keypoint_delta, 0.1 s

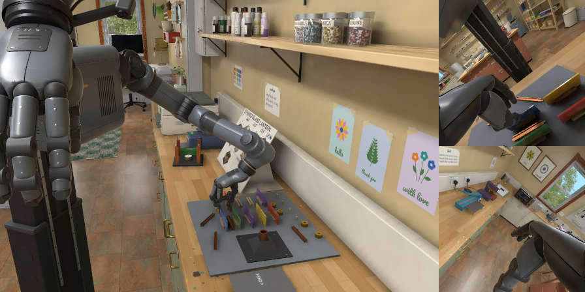R -161 130 334, -1 100 0, 19 1 -98, 96, tips 17 -13 122, 29 106 123, 6 107 125, -18 107 121. L 13 573 1074, -10 100 -2, 97 10 23, 19, tips 16 -29 124, 25 -65 124, 6 -65 124, -13 -40 67. Base. Camera 660, 0 32 95, 100 0 0

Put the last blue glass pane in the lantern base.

R500500500t500500500 L499505500t500499500i500500500r500500500 B500500500
